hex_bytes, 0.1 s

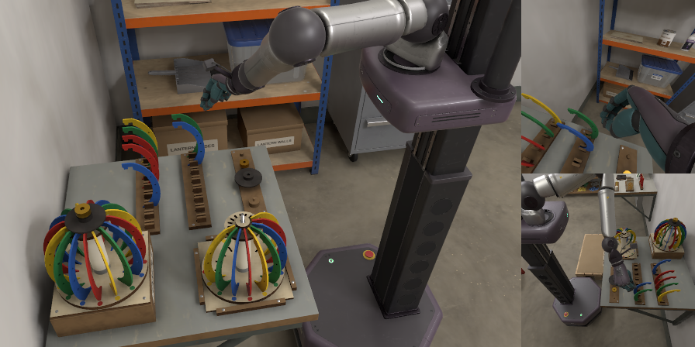R -142 794 1155, -50 86 -3, -17 -6 98, 0, tips 15 42 122, 23 51 124, 6 49 124, -9 38 59, -21 40 54. Base. Camera 991, 1 67 74, 100 -1 0

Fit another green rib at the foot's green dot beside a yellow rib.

8187FF857800800800FFF7FB7C98168058278088018268098018078157F4805815800800800
